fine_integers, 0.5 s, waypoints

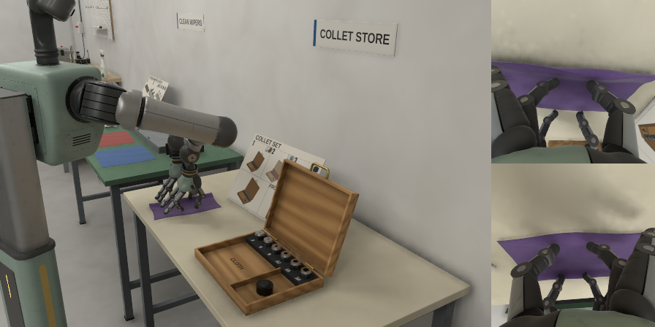R 487 -105 29, 6 15 -99, -90 44 1, 42, tips 0 -31 145, 23 101 131, 0 29 146, -23 102 130. L 537 -17 28, -7 -15 -99, 90 -44 0, 42, tips 0 31 145, 23 -103 129, 0 -29 147, -23 -102 130. Base. Camera -616 -1300 788, 73 60 -34, 63 -77 -1
48676,-10521,2935,-15905,25493,1453,4179,0,-3075,14501,2303,10071,13092,0,2874,14649,-2303,10199,12980,53705,-1675,2779,25824,16166,-2136,4182,0,3052,14481,2303,-10298,12887,0,-2900,14690,-2303,-10203,12958,0,0,0

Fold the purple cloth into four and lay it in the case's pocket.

48654,-10431,1522,-15859,25418,1443,4232,0,-3174,14476,2303,10306,12864,0,2884,14642,-2303,10227,12950,53566,-1635,1412,25816,16163,-2111,4245,0,3078,14507,2303,-10299,12905,0,-3001,14685,-2303,-10240,12952,-1,-8,3
